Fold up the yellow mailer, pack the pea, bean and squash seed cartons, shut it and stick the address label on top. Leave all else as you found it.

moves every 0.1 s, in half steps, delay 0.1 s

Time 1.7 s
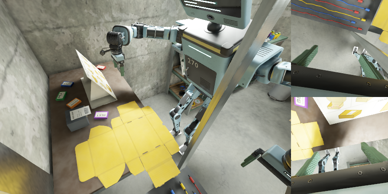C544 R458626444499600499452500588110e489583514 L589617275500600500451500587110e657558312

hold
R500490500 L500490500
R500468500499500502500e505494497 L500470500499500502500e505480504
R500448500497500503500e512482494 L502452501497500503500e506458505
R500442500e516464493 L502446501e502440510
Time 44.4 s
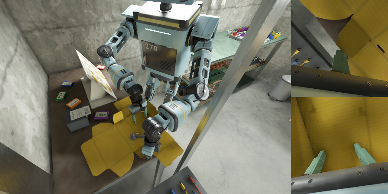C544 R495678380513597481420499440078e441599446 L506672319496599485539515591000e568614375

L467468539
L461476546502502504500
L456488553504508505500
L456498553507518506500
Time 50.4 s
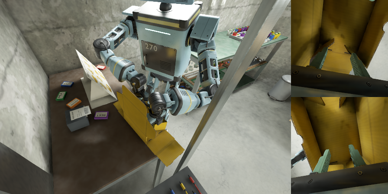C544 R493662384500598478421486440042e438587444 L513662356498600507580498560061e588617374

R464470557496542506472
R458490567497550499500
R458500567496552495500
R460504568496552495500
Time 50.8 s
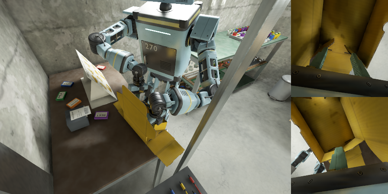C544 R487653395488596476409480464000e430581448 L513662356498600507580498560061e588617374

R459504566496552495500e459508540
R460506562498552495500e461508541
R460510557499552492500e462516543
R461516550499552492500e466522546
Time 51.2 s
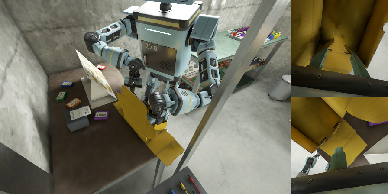C544 R478653410483596478401483502000e421583457 L513662356498600507580498560061e588616374

R460522544499552492500e468526547
R462526539500552489500e471524548
R463530536499550487500
R463528534500550489500
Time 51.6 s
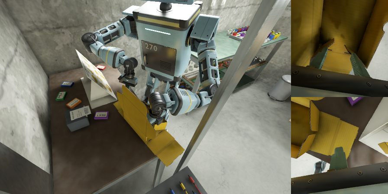C544 R469658420482597483409490540000e414588468 L513662356498600507580498560061e588616374

R463530534501550488500
R461536535502548486500
R459546536508538483500
R466558526513512481500
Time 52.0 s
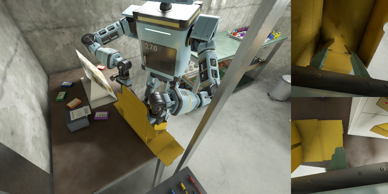C544 R461664428487599489429498571000e409594480 L513662356498600507580498560061e588616374

R476566515517486479500e494512527
R489562505513484485500e502512505
R498548496
R503528497
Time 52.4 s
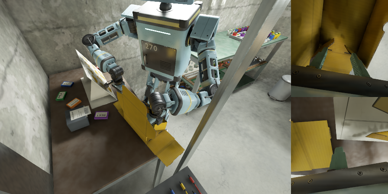C544 R455677432500600500429500571000e407597487 L513662356498600507580498560061e588616374

R502510499500498500500
hold
hold
R506506484
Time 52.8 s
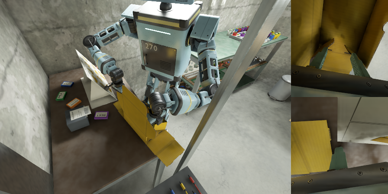C544 R455680432500600500428500570000e408599487 L513662356498600507580498560061e588616374

R511506471
R510504469
R505500482
R502496486496498500500
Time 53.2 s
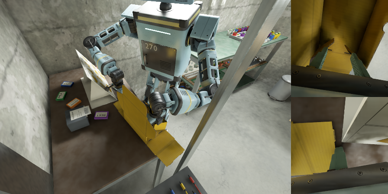C544 R456680429500600501429499570000e409599484 L513662357498600507580498560062e588616374

R503490488495498502500
R504480489494500505500
R506476489492500506500
R507482490
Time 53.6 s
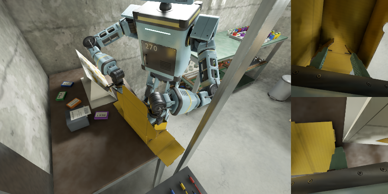C544 R456678429497600500428498570000e409598483 L513662356498600507580498561062e588616374

hold
hold
hold
R508480488495498502500
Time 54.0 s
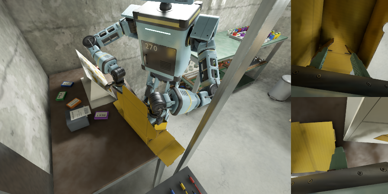C544 R456676428496600498429498570000e409598483 L513663356498600506580498560062e588616374

R513460481494498505500
R520452471492500506500e505478472
R528456464491500509500
R532462455488498508500
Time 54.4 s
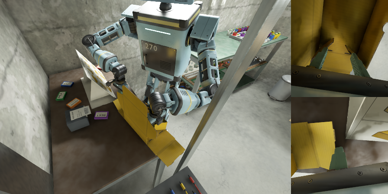C544 R458669426492600495429498570000e409595480 L513662356498600506580498560062e588616374

R538470448485498505500
R543484444485498500500
R541496445489500496500
R540506447490500493500e526508464
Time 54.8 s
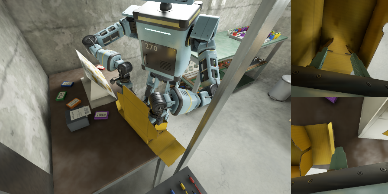C544 R465663416488598486428501570000e414594471 L513663356498600506580498561062e588617374

R533508457489502494500
R504480494484516494500
R472450536480528494500
R449466567481520491500 L503522507
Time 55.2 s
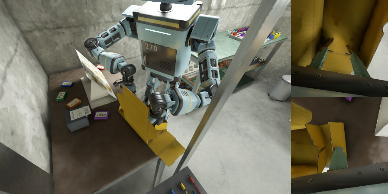C544 R471662409491597478432510573000e416595468 L513663356497600506580498560062e588617374

R439504580486508484500
R444542571493500479500e454502632
R459564551496496476500e473506606
R485578520498494477500e492520561
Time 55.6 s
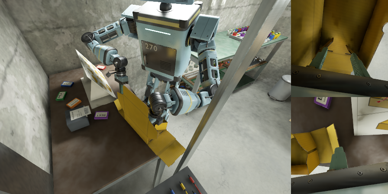C544 R459661424498595468441525577000e404594493 L513663356497600506580498560062e588617374

R506584493503494477500e508532512
R528560464508496488500e521530458
R541536449513496499500e530526421
R544518446514498507500e534518408
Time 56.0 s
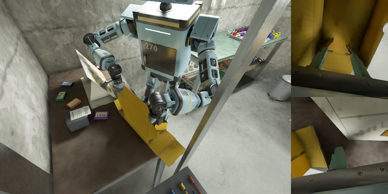C544 R460676424514594470442532575000e405600497 L513663356497600506580498561062e588617374

R535510451513500510500
R526502464510500507500
R517496475
R511486484496500502500
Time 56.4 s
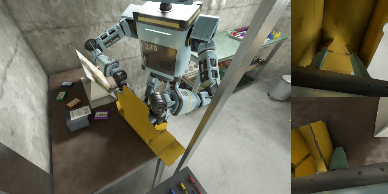C544 R467679414509597479440523577000e412603480 L513663356497600506580498560062e588617374

R506476489492502501500
R506480489
R505490491496500500500
R505496491
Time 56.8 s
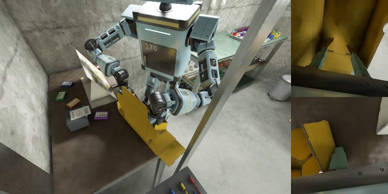C544 R468676413508597477441523577000e412602479 L513663356497600506580499561063e588617374

hold
R505496491496500500500
R510480487491500500500
R513462481485502500500
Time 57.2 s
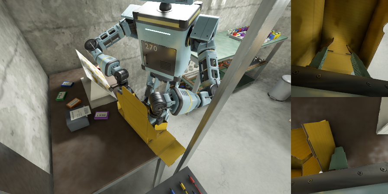C544 R468675413507597477440523577000e412602479 L513663356497600505580499560063e588617374

R520452471482502499500e498486495
R524452465479502498510
R529460461479504498509
R529472461481504497527
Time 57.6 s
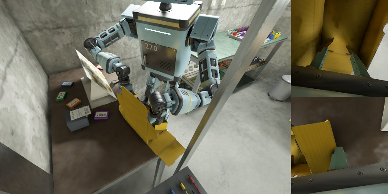C544 R471666409506594467441531575003e412599478 L513663356497600505580499560062e589617374

R525474467487502501500
R518474472491502504540
R521486469495502504528
R527504462504502505529e531498451
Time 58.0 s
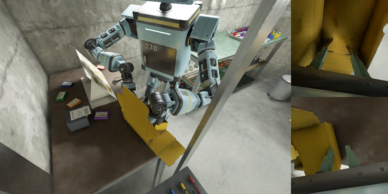C544 R476659403504590457443537573039e414600474 L513663356497600506580499560062e588617374

R529522461517500510500e548494431
R527530462530498517500
R519540470530500528500
R510544478525502537484
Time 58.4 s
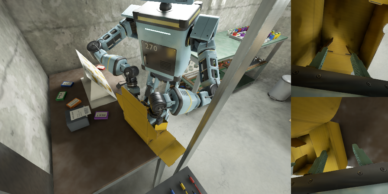C544 R482662395498595468440524577068e424599460 L513663356497600506580499560062e588617374

R497540488517502538500
R486532493509500535480
R481524497501498528500
R479518498495500522491e517498488
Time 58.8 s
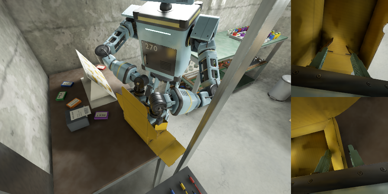C544 R482670392472594481438498579040e438600448 L513663356497600506580499560062e588617374

R477516502489500516500
R475512502489500509484
R479510503490502502500
R486506504493502499490
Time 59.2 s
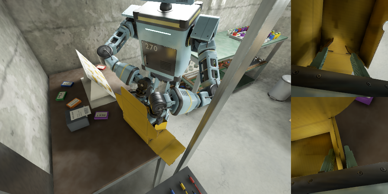C544 R480672392462589474438497578022e440599447 L513663357497600507580498560060e588617374

R489504505497502499491
R491502504501502502492
R491502504502502504493
R493502503501502502494
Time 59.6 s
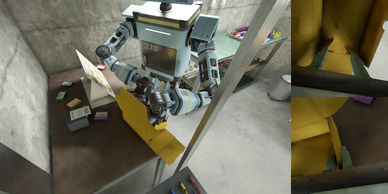C544 R479673392464588470438501578013e438600449 L513663357497600507580498560061e588617374

R492500501503504501494
R492500501503504503495
R494500501502504504495
R494500501501506502500
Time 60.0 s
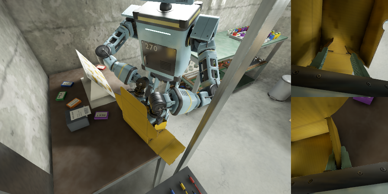C544 R479673392465589470437501577010e437600449 L513663357497600507580498560061e588617374

hold
hold
R494508501501506502508 L503516501501498497500
R495518498 L500510500498498501500
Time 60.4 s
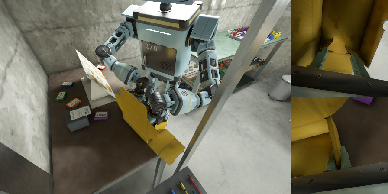C544 R479673392465589470437501577009e437600449 L513663357497600507580498560061e588617374

R496528500 L499510498498498501500
R496534500501504502508
R496536500
R496538502503502501500
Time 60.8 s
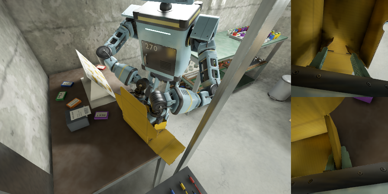C544 R479675392464588470438501578011e438602449 L512662357495600505579501561062e589617374

R496540500e513514499
R495538498
hold
hold
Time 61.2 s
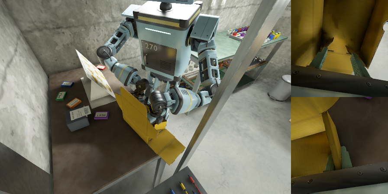C544 R479676393466590472438501579011e439602449 L512662357496600505579500561062e589617374

L501510497502500499500
hold
hold
R492538497
R492540497
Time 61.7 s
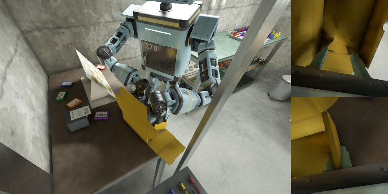C544 R479677393466590473438501579011e438602449 L512662357495600505579501561062e589617374

hold
hold
hold
hold
hold
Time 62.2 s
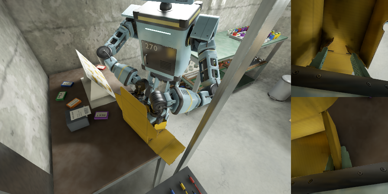C544 R479677393467590473438501579011e438602450 L512662357495600505579501561062e589617374

R492526497
R492514497 L499508498
R492500497 L499496498
R492492497 L499482498
R494492496 L499482498
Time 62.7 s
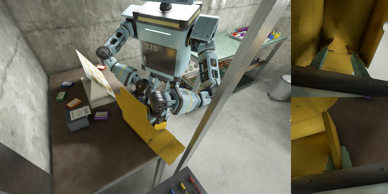C544 R479676393465590472438501579011e438602449 L513662357496600505579500561062e589617374

L500492500
hold
R501506502500500500508
R501514502
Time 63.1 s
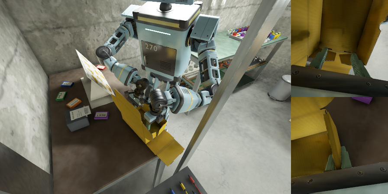C544 R478675392463588471438500579010e438601449 L512659357496600505579500561062e589616373

R501524502
R503534501
R503540503e516516497
R502542504
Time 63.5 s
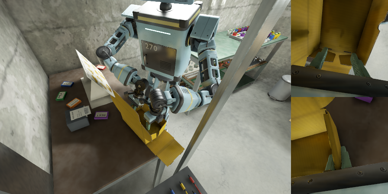C544 R478676392465589471438501579010e438602450 L512659357496600505579500561062e589616373

R501542502498500505500
R501540502
hold
hold
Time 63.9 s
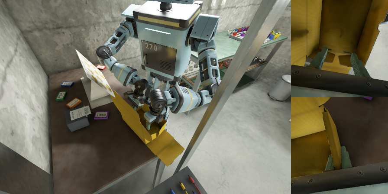C544 R478677392466590473438501579010e438602450 L512660357496600505579500561062e589616374

hold
hold
hold
hold
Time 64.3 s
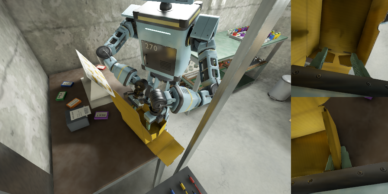C544 R478677392467590473438501579010e438602450 L512660357496600505579500561062e589616374

hold
hold
hold
hold
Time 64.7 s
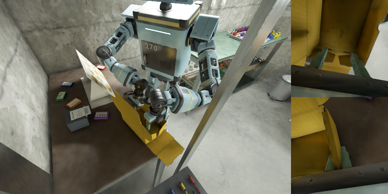C544 R478677392467590473438501579010e438602450 L512659357496600505579500561062e589616374

hold
L499500494
hold
R498538501
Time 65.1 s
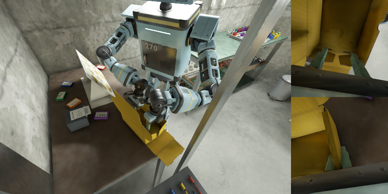C544 R478677392467590473438501579010e438602450 L512659357496600505579500561062e589616374

hold
hold
hold
hold
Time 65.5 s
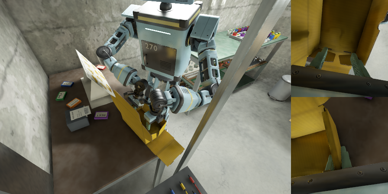C544 R478677392467590473438501579010e438602450 L512659357496600505579500561062e589616373

hold
hold
R497538503
R496538506
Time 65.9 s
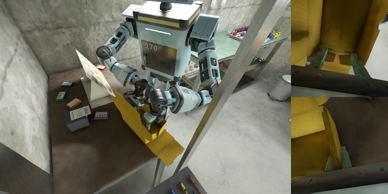C544 R478677392467590473438501579010e438602450 L512659357496600505579500561062e589616373

R494538507
R493538510 L499502498
hold
hold
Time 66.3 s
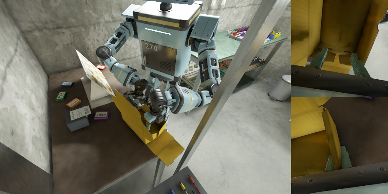C544 R478677392467590473438501579010e438602450 L513659357496600505579500561062e589616373

hold
hold
hold
hold
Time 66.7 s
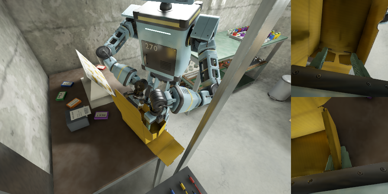C544 R478677392467590473438501579010e438602450 L512659357496600505579500561062e589616373

hold
hold
R490540507494500511509
R488544508
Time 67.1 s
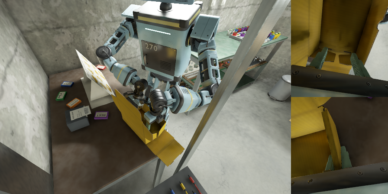C544 R478677392468591473438501579010e438602450 L512659357496600505579500561062e589616373

R487546506
hold
R485546507
hold
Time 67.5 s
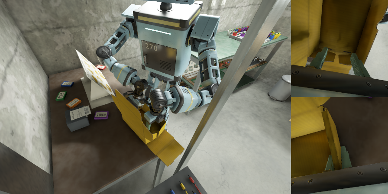C544 R478677392468591473438502579010e438602450 L513659357496600505579500561062e589616374

hold
hold
hold
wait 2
R491534504 L512492484496500506500
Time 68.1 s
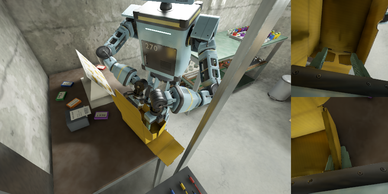C544 R478677392468591473438502579010e437602450 L513659357496600505579500561062e589616374

R496520502 L528482470490500513497
R498504501 L537476464489500514500
R498492501 L534478469489500514497
R500492500 L520486482
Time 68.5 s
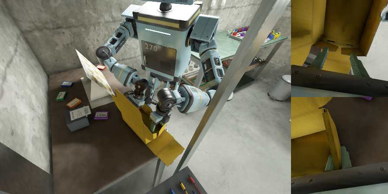C544 R478676392465589472438501579011e438602450 L518655351487599499579511561056e597614373

hold
hold
L500506500500500500497
L501506502500500500496
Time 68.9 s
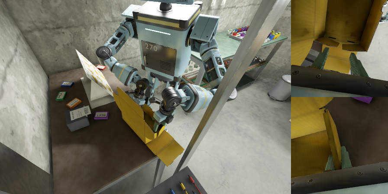C544 R478675392463588470438501579010e438602449 L520654349485599497579514560053e601613373

hold
L501506502502500499497
hold
hold
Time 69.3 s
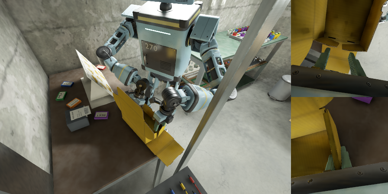C544 R478675392463588471438501579010e438602449 L520654350485599497579514560049e601613373

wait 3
R502506504 L499506503
L500506504
hold
hold
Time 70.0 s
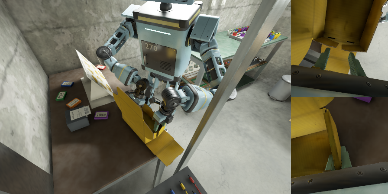C544 R478675393464588471438501579010e438602450 L520654350485599497579514560049e601613374

R501504502501500502490 L501504502500496500500
L497504503503478503500
L492502508505460506493
R498504501 L490502511506450508500
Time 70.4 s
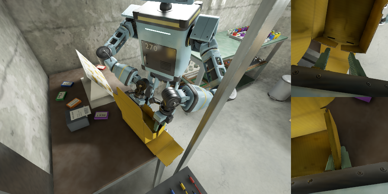C544 R478676393463589471438500579009e438602450 L520655351484599497574514566049e602614374

R497502503 L488504512508448508488
R491502524498504501500e485496507 L488504512508448508500
R482500548500506500500 L490504511506448508492
R475500566501506502500 L488504512506448508500
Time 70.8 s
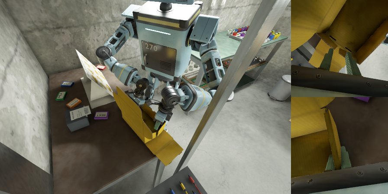C544 R478675395463589471439501579009e437602450 L517655353480598495543513589033e601618376

R472498576501508502500 L488502512508448508492
R472500585500510500500e458502538 L490502511508446508500
R469502588500510500500e458502543 L490504511506448508492
R469500588500510500500e458504547 L487504510506448508500
